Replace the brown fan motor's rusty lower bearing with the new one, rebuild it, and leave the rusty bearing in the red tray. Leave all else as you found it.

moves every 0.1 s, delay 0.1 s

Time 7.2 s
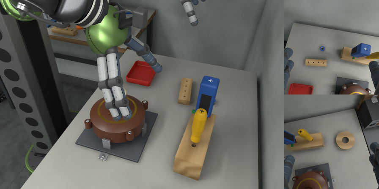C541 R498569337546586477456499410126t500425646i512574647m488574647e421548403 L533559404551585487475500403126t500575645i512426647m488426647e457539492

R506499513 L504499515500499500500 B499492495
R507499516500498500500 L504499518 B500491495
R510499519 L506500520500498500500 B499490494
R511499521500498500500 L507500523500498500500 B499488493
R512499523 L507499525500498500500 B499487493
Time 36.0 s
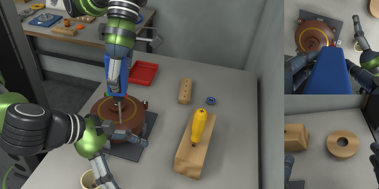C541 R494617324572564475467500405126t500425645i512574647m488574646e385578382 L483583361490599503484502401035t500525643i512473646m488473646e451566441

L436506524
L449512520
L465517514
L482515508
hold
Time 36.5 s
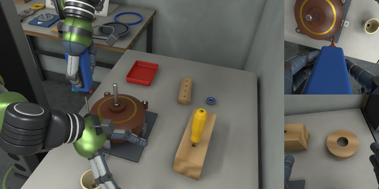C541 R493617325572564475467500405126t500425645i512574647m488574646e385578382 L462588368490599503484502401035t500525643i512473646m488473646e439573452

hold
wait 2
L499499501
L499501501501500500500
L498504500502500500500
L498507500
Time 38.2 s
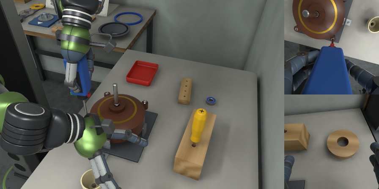C541 R494617325572564475467500405126t500425645i512574647m488574646e385578381 L461591368490599505484504401035t500524643i512473646m488473646e438573453

L498506502
hold
hold
L498506502
hold
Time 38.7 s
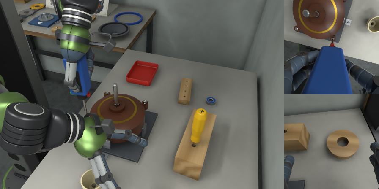C541 R493617325572564475467500405126t500425645i512574647m488574646e385578381 L461591368490599505484504401035t500524643i512473646m488473646e438573453

hold
L499506502
hold
L499506502
hold
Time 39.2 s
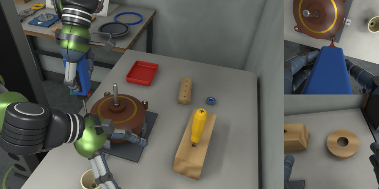C541 R493617325572564475467500405126t500425645i512574647m488574646e385578381 L461591368490599505484504401035t500524643i512473646m488473646e438573453

hold
hold
hold
hold
hold
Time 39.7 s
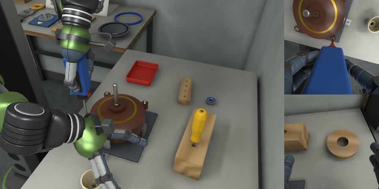C541 R493617325572564475467500405126t500425645i512574647m488574646e385578381 L461591368490599505484504401035t500524643i512473646m488473646e438573453

hold
hold
hold
hold
hold
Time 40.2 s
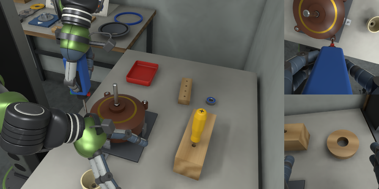C541 R493617325572564475467500405126t500425645i512574647m488574646e385578381 L461590368490599505484504401035t500524643i512473646m488473646e438573453

hold
hold
hold
L498499502
L499491503
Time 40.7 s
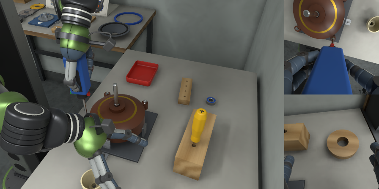C541 R493617325572564475467500405126t500425645i512574647m488574646e385578381 L461590368490599505484504401035t500524643i512473646m488473646e438573453

L499479504
L501470508
L506475523
L513488539
L518499552
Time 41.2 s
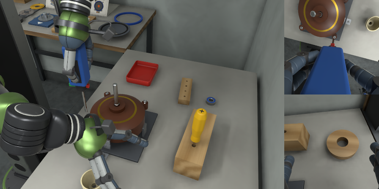C541 R494617324572564475467500405126t500425645i512574647m488574646e385578382 L461583370490599505484504401035t500524643i512473646m488473646e439573452

L519504558
L519505558
L518507554
L513511541
L508516526
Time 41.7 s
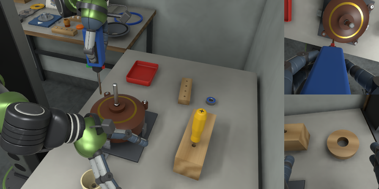C541 R494617325572564475467500405126t500425645i512574647m488574646e385578382 L469584392490599505484503401035t500524643i512473646m488473646e436577466

L503513513
hold
hold
hold
hold
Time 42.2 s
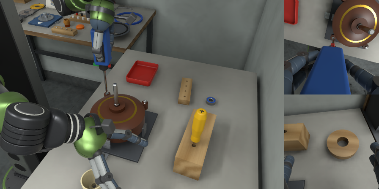C541 R494617325572564475467500405126t500425645i512574647m488574646e385578381 L471589399490599505484503401035t500524643i512473646m488473646e434578471

L499500501
L499502500501500499500
L498505500502500499500
L498509500
L498511501
L499513501
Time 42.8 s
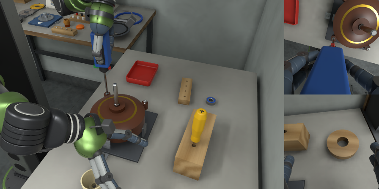C541 R494617325572564475467500405126t500425645i512574647m488574646e385578381 L471591399491599507484505401035t500524643i512472646m488473646e433578471

L499514501
L499511502
L500509502
L500507502
L500506501
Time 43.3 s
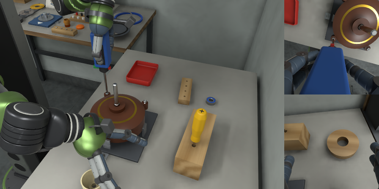C541 R493617325572564475467500405126t500425645i512574647m488574646e385578381 L471591399491599507484505401035t500524643i512472646m488472646e433577471

L499506501
hold
L498505502
hold
hold
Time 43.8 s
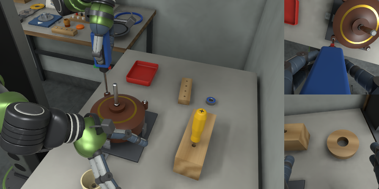C541 R493617325572564475467500405126t500425645i512574647m488574646e385578381 L471591399491599507484506401035t500524643i512472646m488472646e433578471

hold
hold
L499506502
L499505502
hold
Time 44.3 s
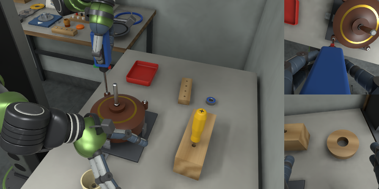C541 R493617325572564475467500405126t500425645i512574647m488574646e385578381 L471591399491599507484506401035t500524643i512472646m488472646e433578471

hold
hold
hold
L499506501
hold
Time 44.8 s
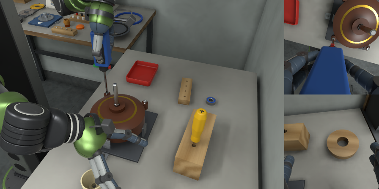C541 R493617325572564475467500405126t500425645i512574647m488574646e385578381 L471590399491599507484505401035t500524643i512472646m488472646e434578471

L499506501
hold
L499506502
hold
L499505502
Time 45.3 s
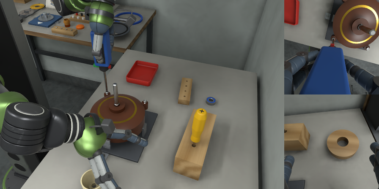C541 R493617325572564475467500405126t500425645i512574647m488574646e385578381 L471590398491599507484506401035t500524643i512472646m488472646e434577471

hold
L498505502
hold
L498506501
L499506501
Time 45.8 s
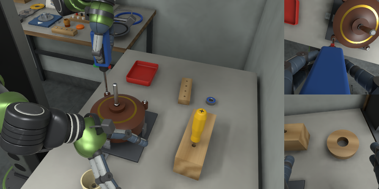C541 R493617325572564475467500405126t500425645i512574647m488574646e385578381 L471590399491599507484505401035t500524643i512472646m488472646e434578471

hold
hold
hold
hold
hold
